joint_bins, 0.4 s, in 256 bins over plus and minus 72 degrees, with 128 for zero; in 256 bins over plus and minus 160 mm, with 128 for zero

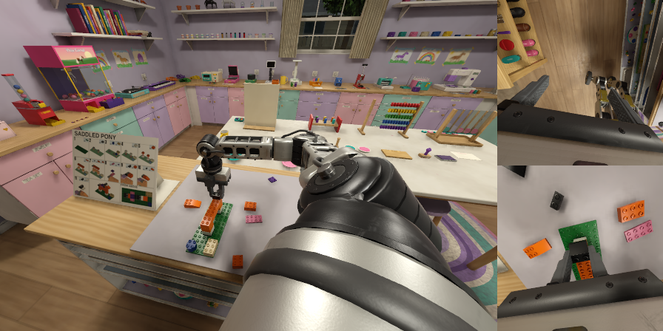R joints 43 65 -50 94 -108 87 93, 426 -390 101, 0 0 -100, -94 -34 0, 30. L joints -5 115 19 106 117 -95 23, 351 395 377, 0 0 -100, 0 -100 0, 110. Torso joints 431. Base. Head -58 36. Camera 86 -74 560, 43 -69 -59, -85 -53 0

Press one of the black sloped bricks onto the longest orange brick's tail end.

128 128 128 127 128 128 127 2 128 128 128 128 128 128 128 255 128 128 128 128 128 128
